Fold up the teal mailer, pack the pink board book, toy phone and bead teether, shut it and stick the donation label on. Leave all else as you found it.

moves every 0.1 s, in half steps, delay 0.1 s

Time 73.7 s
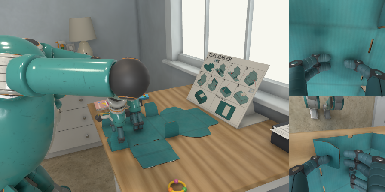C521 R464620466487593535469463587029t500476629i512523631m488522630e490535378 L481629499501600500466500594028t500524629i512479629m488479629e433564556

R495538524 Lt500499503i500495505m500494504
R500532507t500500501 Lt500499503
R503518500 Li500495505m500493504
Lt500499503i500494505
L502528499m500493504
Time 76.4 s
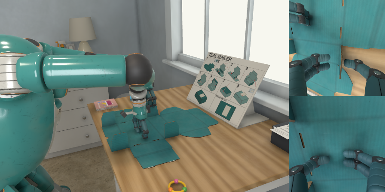C521 R488630481500600501466499594029t500476628i512522629m488522629e493539413 L500617526512594467469535588030t500524630i512477631m488477631e422560569

Rt500508498i500494499m500494499
R499522496t500509498m500494499
L504498502
Rt500501502i500498502m500499502 L506498501
Rt500497503i500501503m500501503
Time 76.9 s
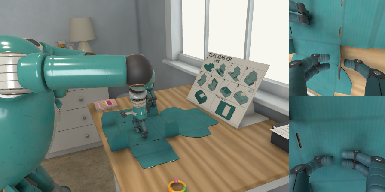C521 R488630482500600501466499594016t500484625i512518626m488517626e493540413 L500617527512594467468535588030t500524630i512477631m488477631e422560570

Rt500496503i500502503m500502503
Rt500495503m500503503
Rt500494503i500503503m500504503
Rt500494504 L504498489497500500500
Rt500494504i500503504 L510494473493500498500
Ri500503504 L514494459493500498500
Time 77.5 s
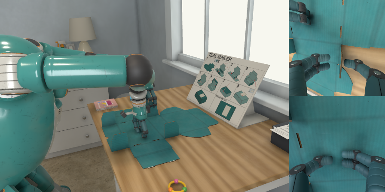C521 R488630482500600501466499594018t500483625i512518627m488518627e493540413 L501617527512594467468535588030t500524630i512477631m488477631e423560569

L517498452
Rm500504504 L518504454
Rm500504503 L518514454503500500500t500499500
Ri500503503 L516524458
L515534464504500502500
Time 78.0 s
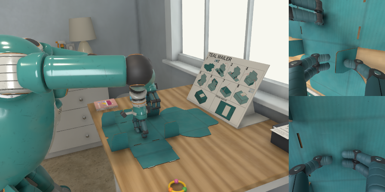C521 R488630481500600501466499594019t500482626i512519627m488518627e493540413 L505617514513592464469538587030t500524630i512477631m488477631e428562563

L511538474
L506534488
Ri500503503 L502526499
hold
hold
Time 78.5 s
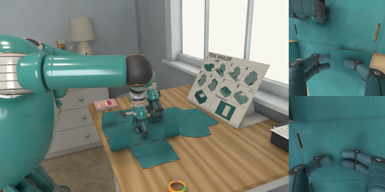C521 R488630481500600501466499594020t500482626i512519627m488519627e493540413 L507625509512593466469536588028t500523629i512477631m488477631e431565557

L500508500500500500500
Lt500502501
hold
hold
R497488482e503482490 L495472516501500502500t500502501
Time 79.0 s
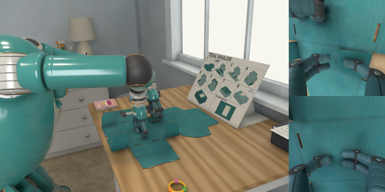C521 R488630481500600501466499594020t500482626i512519627m488519627e493540413 L507625509513594467469535588028t500522629i512477631m488477631e431565557

R493458470497500500500e506460475 L486440531505500504500e494460535
R488436467t500497502 L472426533512500503500t500502501
R481436462500500497500i500501501m500501501 L458442524518500507500t500500501
R478444457 L450468507524500509500t500499500
R484468469 L466492495519500508500
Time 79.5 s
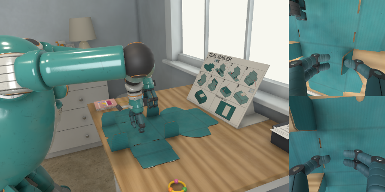C521 R485618473502600501466500594028t500477630i512522630m488522630e494531406 L500611515509597477467524591030t500525630i512477631m488477631e429557565

hold
R500502500 L500504500
hold
R500500500500500500500
hold
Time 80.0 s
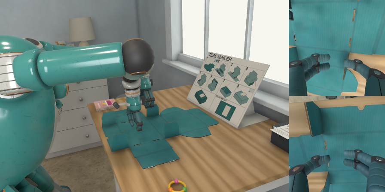C521 R484615470501600501466500594028t500477630i512522631m488522631e494528402 L496611515506598483467518593029t500523630i512477631m488477631e430554565

Lt500501500
R500500500 L500500500
R497494492 L490500497504500502500
R491486482 L480502493511500504500
R480476467500500497500 L463510480519500506500
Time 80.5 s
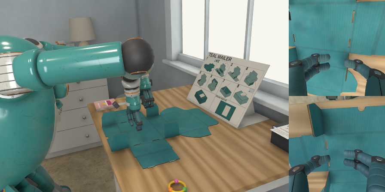C521 R483614469501600501466500594028t500477630i512522631m488522631e494527401 L495611514505599485467515593029t500524630i512477631m488477631e430554565

R470468457502500496500 L451520464523500508500
R461474454 L450534447518500507500
R455486456500500497500 L456548435510500503500
R453496460500500497500 L468556444504500502500
R452502463500500497500 L481556462
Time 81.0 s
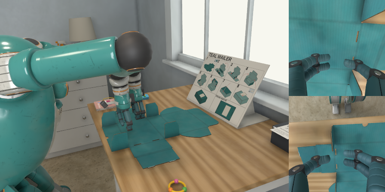C521 R474608458505600502466500594028t500477630i512522631m488522631e492522391 L483619502501600500466500594030t500524630i512477631m488477631e433557559

R460512470 L491556482
R469520478499500498500e502506499 L495556494
R482516489 L500538500
R493508498500500500500 L498524501t500500501
Li500499502
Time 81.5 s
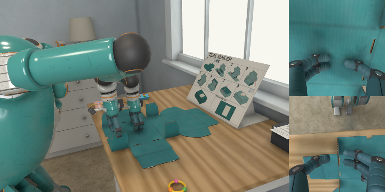C521 R466610452507600502466500594028t500477630i512522631m488522631e492523388 L482629499501600500466500594029t500524628i512479629m488478629e433564555

Lt500499502m500499502
L498522504i500498503
R503498500 Lt500498503m500498503
R503506500t500506500i500495500m500495500 Li500498504
R502526503 Li500497504
R504544505500502500500i500495500m500495500 Lt500498503m500498503
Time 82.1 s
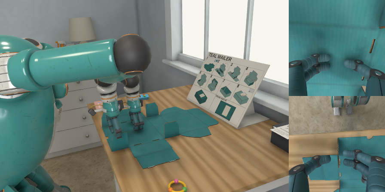C521 R466612452506600502466500594024t500479630i512520631m488520631e492524388 L482629499501600500466500594029t500524628i512478629m488478629e433564556

R504544502t500503500i500495500m500495500 Li500497504m500498503
R503534500t500502500i500495500m500495500 Lt500499503
R503518500t500502500i500495500m500495500 Lt500499503i500497504m500498503
R504508502t500503500i500495500m500495500 Lt500499503
Rt500504500i500495500m500495500 Li500497504m500498503
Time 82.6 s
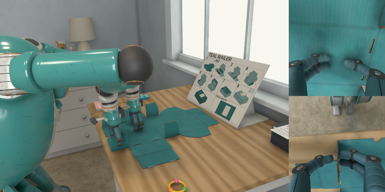C521 R466620452507600502467500594012t500484630i512513631m488513631e493531390 L482629499501600500466500594028t500523629i512478630m488478630e433564556

Rt500504500i500495500m500495500 Li500497504m500498503
Rt500504500i500495500m500495500
R503502500t500504500i500495500m500495500
Rt500505500 Li500496504m500497503
R503500500498500501500t500503497i500498498m500498498
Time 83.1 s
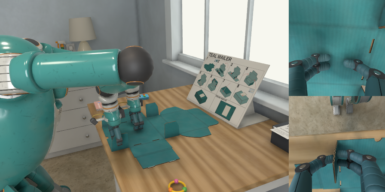C521 R466621452507600502467500594000t500489630i512506631m488506631e493531390 L482629499501600500466500594028t500523629i512478630m488478630e433564556

R510496503498500507500t500507494i500494496m500495496 L498526501t500500503
R519490506497500512500t500511491i500491493m500491493
R529484508495500516500i500490494
R538482511493500520500t500512492i500489494m500490494
R546482515491500524500m500489494 Li500496504m500497503
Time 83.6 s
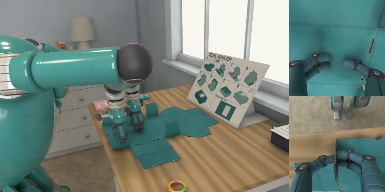C521 R469619453496600499467500594000t500491629i512506630m488506630e493529390 L482629499501600500466501594028t500523630i512478630m488478631e433564556

R552486519492500526500
R553492520492500526500i500491495m500489493e504504525 Lt500502503
R553502520492500526500
R554514522492500526500 Lt500503503
R549524518492502526500 Lt500503502i500496504
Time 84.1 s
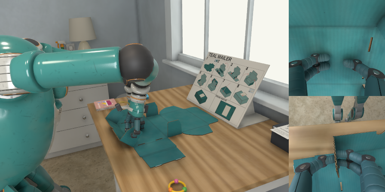C521 R480617457472595490467500594000t500490629i512505630m488506632e493530394 L483628499502600500466501594027t500522630i512477631m488478631e433564555

R541530514494502522500t500511493m500488491 Lt500504502
R528530511495500516500
R518526507496500511500
R510522503498500507500
R504516502 Lt500504503m500496503
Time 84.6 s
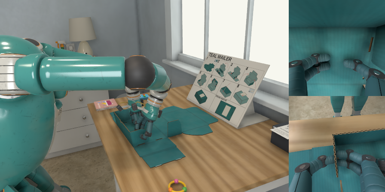C521 R488621460456589485467500594000t500491628i512505630m488506631e494539403 L483629499501600499466501594027t500523629i512478630m488478631e433564556

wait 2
R500508500t500507497i500494498m500492495 Lt500505503
R503500500499500498500t500502500i500498500m500498499 Li500495505m500495503
R515470504503496490500t500499500i500501500m500501500
R536438508506492481500t500497500i500503500m500503500e500446490
R556430515508492477500t500497499i500503499m500504499e499442498 Lt500505503
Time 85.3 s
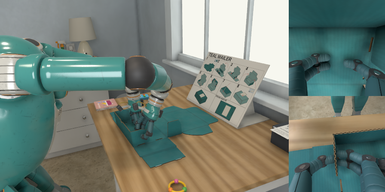C521 R489619460458589485465500594000t500489629i512506631m488507632e494538403 L483629499501600499466501594028t500523629i512478630m488478631e433564556

R565446524507494480500t500495499i500507499m500507499e498462511
R576472528506496485500t500487501i500514501m500514500e500486527
R586488535505498486500t500490501i500513501m500512500 Lt500506503i500494505m500494503
R588498537505500486500t500493502
R584504535504500489500t500498500
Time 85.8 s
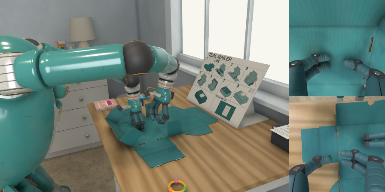C521 R508608467474596489461500592023t500478629i512518630m488519631e494530408 L483629498501600499466501594028t500523629i512478630m488478631e433564556

R568522527504500492500
R551542522502500493500 Lm500494502
R539556518
R530560513t500500501 Lm500493502
R516540508 Li500493505
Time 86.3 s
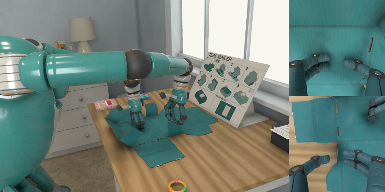C521 R524613473480598492461500592029t500476629i512522631m488522631e491539422 L483629499501600499466501594029t500524629i512478630m488478631e433564556

hold
R503502500 Lm500496503
hold
Rt500505500i500496500m500495500
R500504500i500495500 Lm500497503
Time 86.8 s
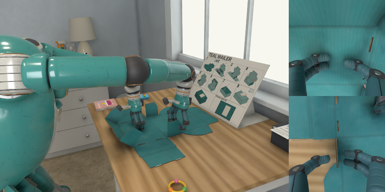C521 R526620475481598492461500592029t500476630i512522631m488522631e490543425 L483629499501600499466501594030t500524629i512478630m488476630e433564556

R500504500500498500500t500505500i500495500m500495500
R501504502t500503500i500495500m500494500 Li500492505m500498503
R501504502t500502500i500495500m500495500
Rt500503500i500495500m500494500
Rt500503500i500495500m500494500
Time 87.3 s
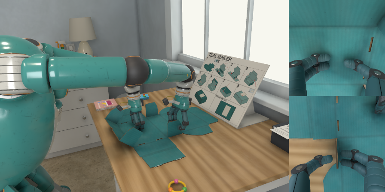C521 R526620475481598492460500592016t500482630i512515631m488515631e490543425 L483629498501600499466501594030t500524629i512478630m488476631e433564556

R501502502t500504500i500495500m500494500 Lm500499503
R501504502t500504500i500495500m500494500
Rt500504500i500495500m500494500
Rt500505499i500495500 Lt500504503i500491505
Rt500500499i500498500m500499499
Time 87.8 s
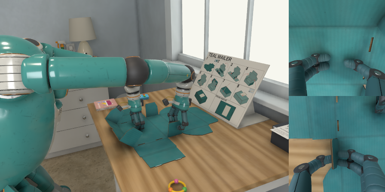C521 R526621475481598492460500592003t500487630i512508631m488507631e490543426 L483629498502600499466501594030t500524629i512478630m488476631e433564556

R500502500t500504497i500498498m500496497 Lm500500502
R495498496501500494500t500509493i500495495m500492494e509480478
R487490492504500489500t500512492i500492494m500489493
R476484488506500485500
R468482484507500480500t500511493i500491496m500488494
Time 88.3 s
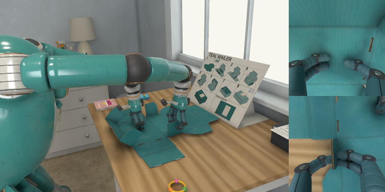C521 R525620475485599494460500592000t500489629i512505629m488506630e492540421 L483629498501600499466501594030t500524629i512478630m488476631e433564556

R458484481509500478500i500491495 Lm500501502
R453488480510500477500m500489494 Lt500503503i500490506
R449498478509500476500 Lm500502503
R447510480509500476500
R446526481510500477500e498484464
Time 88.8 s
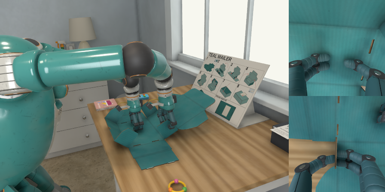C521 R516617470507600502460501592000t500490629i512506631m488504630e494529402 L482629498501600499467501594029t500524629i512477630m488477631e433564556

R447540480510500480500 Lm500501502
R457548482507498482500
R468550487505498486500
R481544492504500489500 Lt500503502i500491505
R491534494502500493500
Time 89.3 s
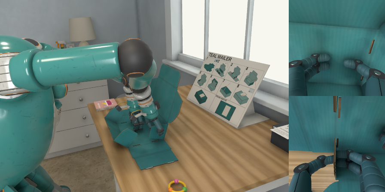C521 R505621466527595512460500592000t500489627i512505629m488504629e493528395 L482629498501600499467501594029t500524629i512477631m488477631e433564556

R499526498
R504520499
hold
hold
L495474516501496504500t500502502
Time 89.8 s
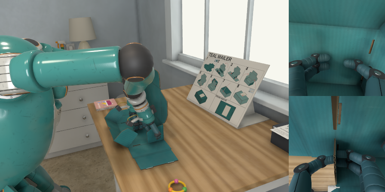C521 R503623465531594513461500592000t500489627i512505629m488504629e493530394 L482629498501600499467501594029t500524629i512477631m488477631e433564556

L488424524496492505500e494456532
L487394532483480508500t500499499i500499500m500500499
L479400546471466514500i500506496
L473426558462454519500t500498499i500508496
L474448562456448521500
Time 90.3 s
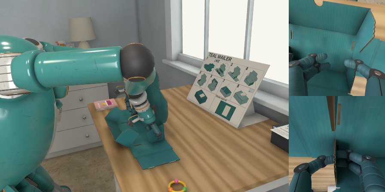C521 R504624465531594513460500592000t500490627i512505629m488505630e494530394 L478610505496599487453509588033t500525630i512472634m488478632e428556566

L476472565451448522500
L478488567451448522500i500501499m500500499
L476498565453446520500
L477502562453446520500
L480512557453446520500
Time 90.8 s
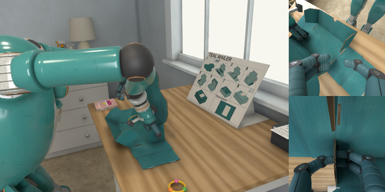C521 R504624465531594513460500592000t500490627i512505629m488505630e493530394 L471601521496583444416527546029t500524630i512477631m488478631e405559582

L484520549454448522500
L488530541454448522500e426532511
L491538534453448520500e427536502
L491542532453448520500
L493536530457450520500
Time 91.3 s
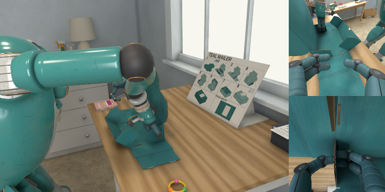C521 R504624465531594513460500592000t500490627i512505629m488505630e493530394 L467606533518553417402517489029t500524630i512477630m488478630e383567587

L494526519474468512500
hold
hold
L502502499500500500500
L502502499m500499501
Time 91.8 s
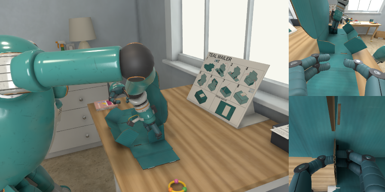C521 R504624465531594513460500592000t500490627i512505629m488505630e493530394 L467610537535538414407503464029t500524630i512477630m488478630e373573585

Lt500510506i500490507m500490507
Lt500536511i500464513m500464513
Lt500560504i500437505m500437505
Lt500563491i500435491m500434491
Lt500543486i500457486m500457486
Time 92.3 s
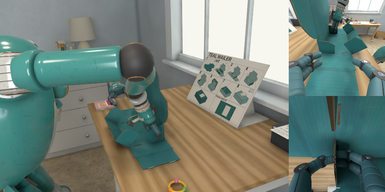C521 R504624465531594513460500592000t500490627i512505629m488505630e493530394 L467610537535537414407503464096t500557641i512443644m488444644e373573585

Lt500521489i500480489m500479488
Lt500509493i500491494m500492494
Lt500504497
L502504496
L510522470i500498499m500497498
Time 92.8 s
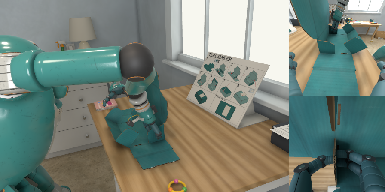C521 R504624465531594513460500592000t500490627i512505629m488505630e493530394 L467610537535538414407503464126t500601626i512399630m488401631e373573585

L518542441
L523552428500498500500
L523550430
L520542440500498500500e523528480
L519534446
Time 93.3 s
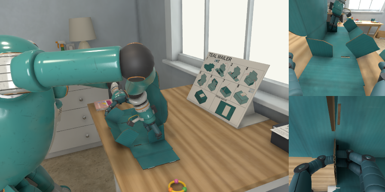C521 R504624465531594513460500592000t500490627i512505629m488505630e493530394 L471620523535537414407503463126t500602626i512397629m488398629e378581580

L517520450
L514506455
L507502472
hold
Ri500493496m500489494
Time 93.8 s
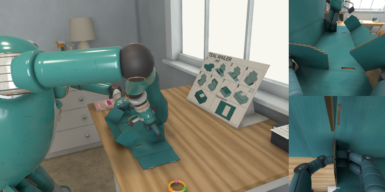C521 R504624465531594513460500592000t500490627i512505629m488505630e494530394 L475625511536538415407503463126t500602625i512397628m488398629e383585576

L502500496i500502501
Lm500505503
L500498497i500501501m500513508
L500498500500500503500m500513508
L503498500t500499501i500501501m500499499
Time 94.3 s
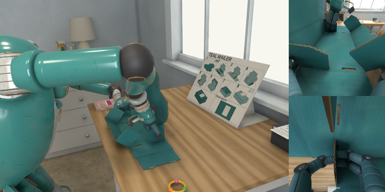C521 R504624465531594513460500592000t500490627i512505629m488505630e493530394 L475625511536537415407503462126t500602625i512397628m488404633e382585576

L506498501498500504500t500492506i500506505m500501501
L506496501t500485511i500512509m500507505
L507496502498500504500t500480513i500515510m500515509
L508496501498500504500t500484510i500512508
L509498498498500504500t500485508i500513507m500516507
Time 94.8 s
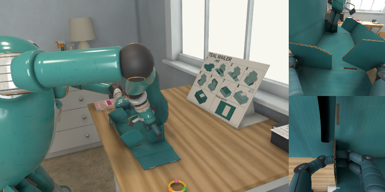C521 R504624465531594513460500592000t500489627i512505629m488505630e493530394 L475624512535537414407500462126t500592633i512406635m488409636e383585577

L508498497500500503500t500485508i500514506m500517507
L508498497500500503500m500516507
Lt500484509i500512505m500518508
Li500509504
Lm500517507
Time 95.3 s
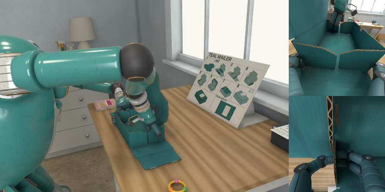C521 R504624465531594513461500592000t500489627i512505629m488505630e493530394 L477623512535538414408498462126t500585637i512416639m488417640e385584577

L502502493t500486507i500508504m500518508
Lm500519508
Lt500485507i500509504
L502504493m500520507
hold
R502502499500500500500
hold
R501502502 Lt500485507m500521508
hold
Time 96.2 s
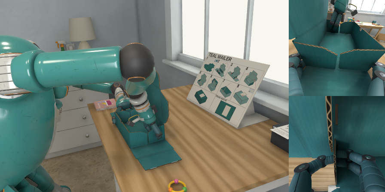C521 R505624465531594513461500592000t500490628i512505630m488504630e493530394 L477623512535538414408498462126t500586637i512417640m488418641e385584577

hold
R500500500
hold
Lt500486507m500522508
hold
R500502500t500509495i500494497m500492495
R498508501t500503498i500498499m500497498
R497512502500500503500t500499500i500501500m500501500 Lt500486506m500523508
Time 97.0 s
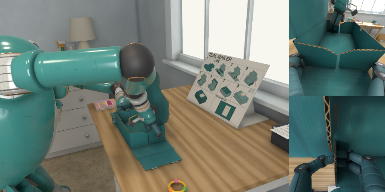C521 R505623465531594513461500592000t500489628i512505630m488504630e493529394 L477623512535538414408498461126t500587637i512418640m488418641e385584577

R496514501t500498500i500502500m500502500
R496512501t500497500i500504500m500504500
Rt500496500i500505500m500505500
Rt500487501i500514501m500515501
Rt500484502i500514501m500515501 Lt500487506i500507503m500524508
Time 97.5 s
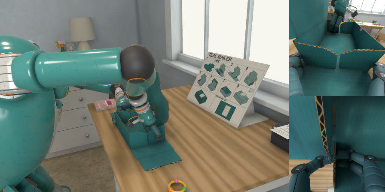C521 R504625465530594513461500592005t500485628i512509630m488507630e494531394 L477623512535538414408498461126t500587637i512418640m488418641e385584577

Rt500491501
Rt500500501i500505500
Rt500504500
Rt500503500
hold
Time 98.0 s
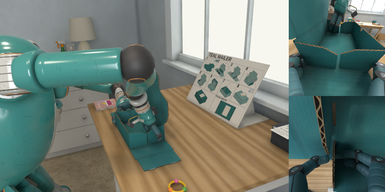C521 R504625465530594513461500592029t500476630i512522631m488522631e494531394 L477623512535538414408498462126t500587637i512418640m488419641e385584576

R500498500 Lt500488506m500525508
R500490497498500501500
R496454491496502511500
R493420480492506523500
R496418461496504531500
R499440438501502534500
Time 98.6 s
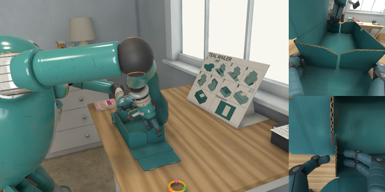C521 R503616463523597509462500593029t500476630i512522631m488522631e493524391 L477623512535538414408498462126t500588636i512419641m488419642e385584576

R506470418505500534500
R512496406507498530500
R518522404504498519500e472508426 Lt500488506i500505502m500526508
R522540406502500509500e473510438
R525552406e475516446
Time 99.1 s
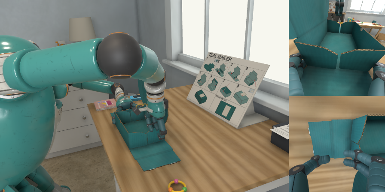C521 R504609444498599513464487592029t500476630i512522631m488522631e486521369 L477623512535538414408498462126t500588636i512419641m488419642e385584576

R524552412e477518452
R516532445500500500500e488510477
R504512482
hold
hold
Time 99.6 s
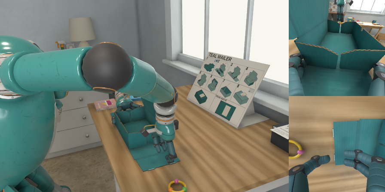C521 R509619425496599513464486592029t500476630i512522631m488522631e481523360 L477623512535538414408498462126t500589636i512419641m488420642e385584576

hold
hold
R501498502
hold
hold
Li500503502m500526508
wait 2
R496520501500502500500
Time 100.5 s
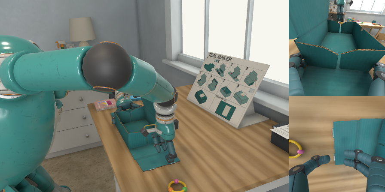C521 R509619425496599513464486592029t500476630i512522631m488522631e482524360 L477623512535538414408498462126t500589636i512419641m488420642e385584576

R490538500
R487546500500504503500
R487544500
R492530503500502500500
R494516509
